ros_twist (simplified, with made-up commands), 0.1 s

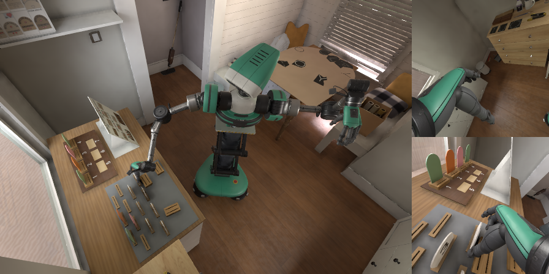R 403 -645 93, 23 -25 -94, -77 -64 -1, 62, tips 15 -6 124, 15 99 125, 6 44 74, -10 40 66, -21 39 59. L 343 392 591, 0 0 -100, -100 0 0, 96, tips 15 12 123, 21 -106 124, 4 -106 125, -13 -107 122, -28 -104 102. Base. Camera 957 -228 1268, -61 2 -79, -6 100 6

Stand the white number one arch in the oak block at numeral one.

right_twist: {linear: {x: -0.001, y: -0.001, z: -0.059}, angular: {x: 0.00, y: 0.00, z: 0.00}}
right_gripper: {position: 0.063}
right_thumb: {thumb_x: 0.000, thumb_y: 0.000, thumb_z: 0.000}
right_index: {index_x: 0.000, index_y: 0.000, index_z: 0.000}
right_middle: {middle_x: 0.000, middle_y: 0.000, middle_z: 0.000}
right_ring: {ring_x: 0.000, ring_y: 0.000, ring_z: 0.000}
right_little: {little_x: 0.000, little_y: 0.000, little_z: 0.000}
left_twist: {linear: {x: 0.000, y: 0.000, z: 0.000}, angular: {x: 0.00, y: 0.00, z: 0.00}}
left_gripper: {position: 0.096}
left_thumb: {thumb_x: 0.000, thumb_y: 0.000, thumb_z: 0.000}
left_index: {index_x: 0.000, index_y: 0.000, index_z: 0.000}
left_middle: {middle_x: 0.000, middle_y: 0.000, middle_z: 0.000}
left_ring: {ring_x: 0.000, ring_y: 0.000, ring_z: 0.000}
left_little: {little_x: 0.000, little_y: 0.000, little_z: 0.000}
cmd_vel: {linear: {x: 0.000, y: 0.000}, angular: {z: 0.00}}
